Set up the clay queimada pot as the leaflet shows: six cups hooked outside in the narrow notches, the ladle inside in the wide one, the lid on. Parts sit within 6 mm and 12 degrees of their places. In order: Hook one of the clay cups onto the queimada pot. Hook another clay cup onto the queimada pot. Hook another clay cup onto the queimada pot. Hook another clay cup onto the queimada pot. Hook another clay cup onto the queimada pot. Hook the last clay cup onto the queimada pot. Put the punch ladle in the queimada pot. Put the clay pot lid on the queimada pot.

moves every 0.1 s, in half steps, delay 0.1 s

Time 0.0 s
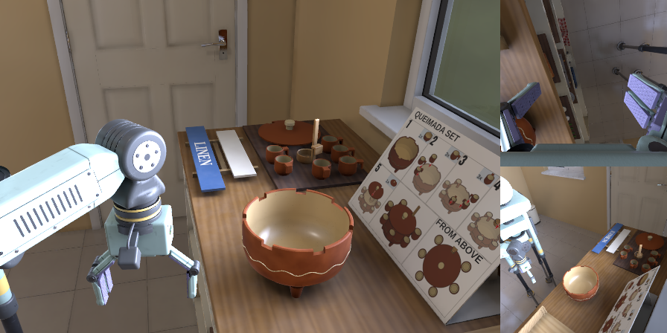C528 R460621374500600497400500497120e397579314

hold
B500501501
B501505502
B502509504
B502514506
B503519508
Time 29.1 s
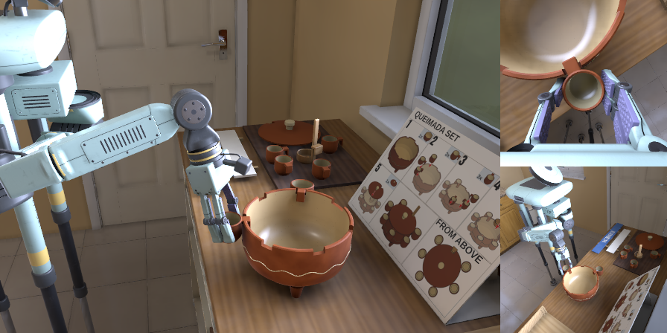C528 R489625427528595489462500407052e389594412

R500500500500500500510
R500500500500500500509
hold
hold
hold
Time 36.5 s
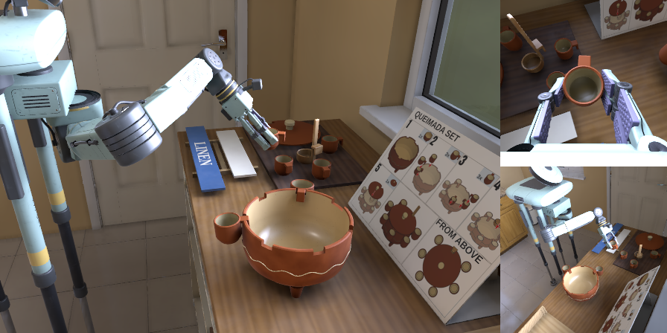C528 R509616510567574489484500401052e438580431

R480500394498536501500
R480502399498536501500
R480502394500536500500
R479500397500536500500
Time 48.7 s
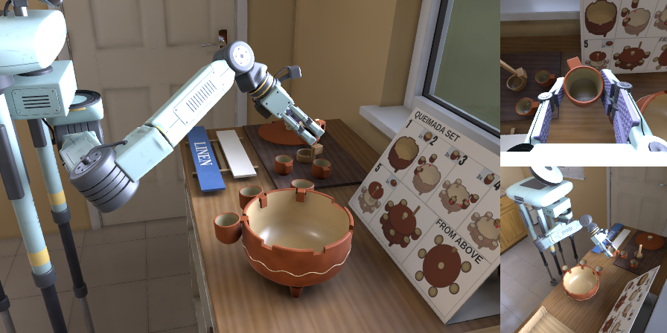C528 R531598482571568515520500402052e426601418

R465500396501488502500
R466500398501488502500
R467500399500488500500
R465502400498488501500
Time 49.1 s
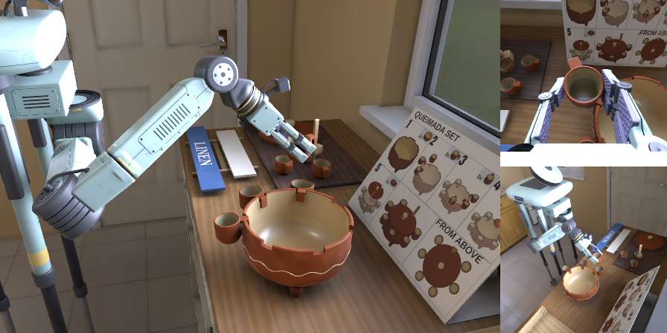C528 R523598459569568522530500405052e413610413

R465500400498488501500
R465500400500488500500
R465500400500488500500
R465500400500488500500
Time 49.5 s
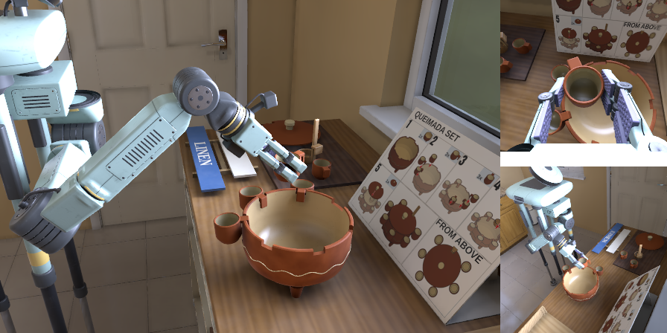C528 R515598437567568529539500408052e404614411

R465500396500488500500
R465504400500488500500
R465512400498488501500
R467526408498488501500
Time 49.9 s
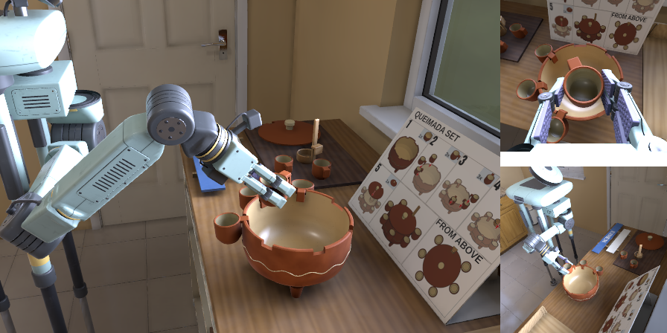C528 R507599415564568535548500412052e401615411

R475552427498492501500
R482574448500496500500
R491570471
R496548489
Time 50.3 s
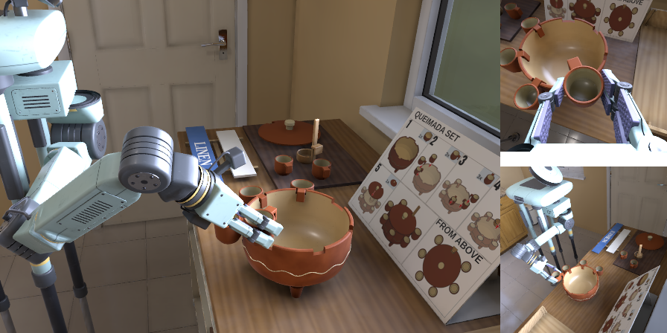C528 R502611400562568539553500415052e398622411

R499526498
hold
hold
hold
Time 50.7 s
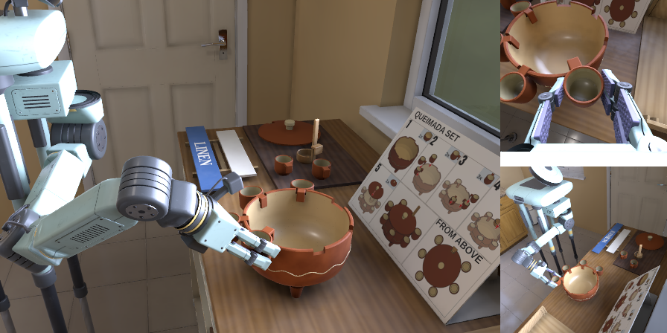C528 R502616399562568539553500415052e397624411

hold
hold
R501504502
R502508503
R503510505
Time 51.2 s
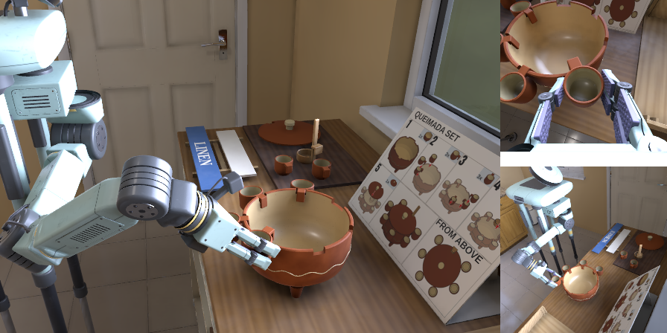C528 R502616400562568538553500415052e397625411

R503510505
R502510503
R501510502
R500510500
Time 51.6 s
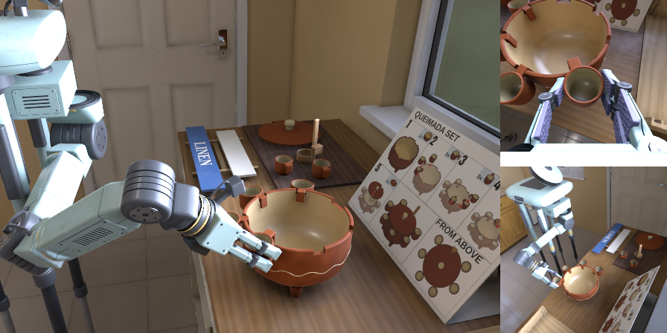C528 R502618401562568538553500415052e397627411

R500510500
R501512502
R500512500
R500510500
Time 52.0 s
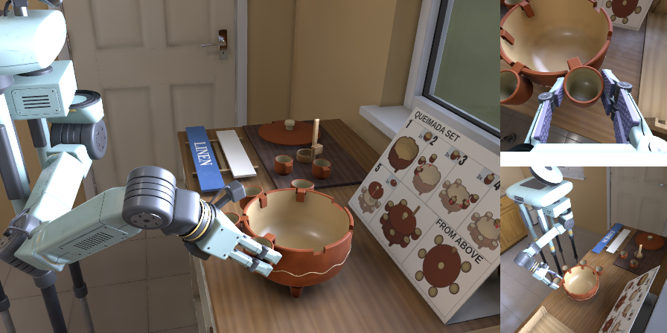C528 R503621401562568538553500415052e397628412

R500510500
R500512500
R500512500
R500510500
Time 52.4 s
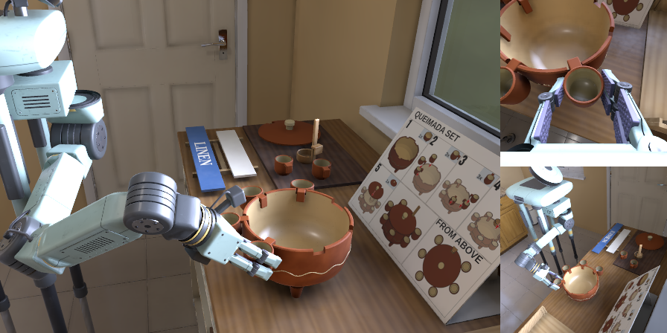C528 R503623401562568538553500415052e396630412

hold
hold
R500498500500500500510
hold
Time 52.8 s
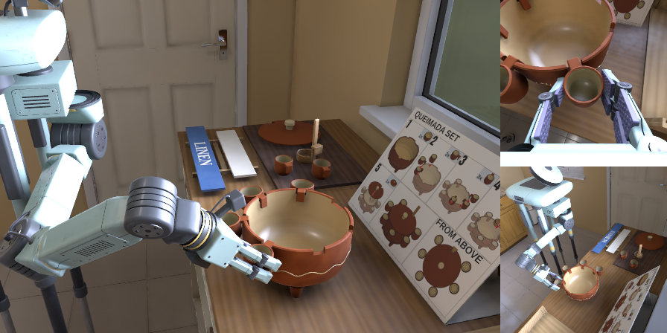C528 R503624401562568539553500415052e396630412

hold
hold
hold
hold
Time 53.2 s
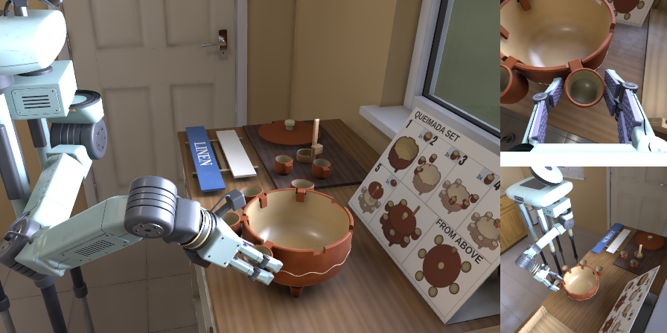C528 R503624401562568539553500415062e396630412

R494480497
R487458493
R485442497498498501500
R489440509499494503507
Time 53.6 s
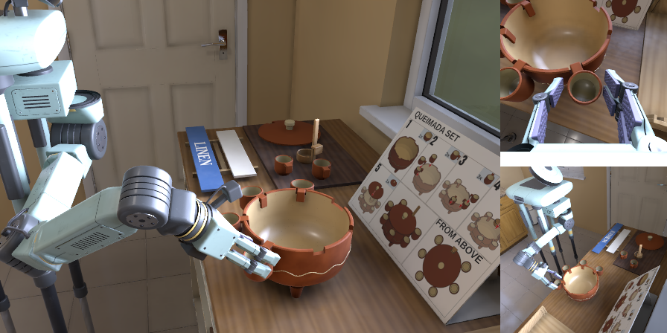C528 R500616400562568539553500415062e396625411

R503452546499482503500
R516468585497472504500
R521482607496466505500
R520490606496466505500
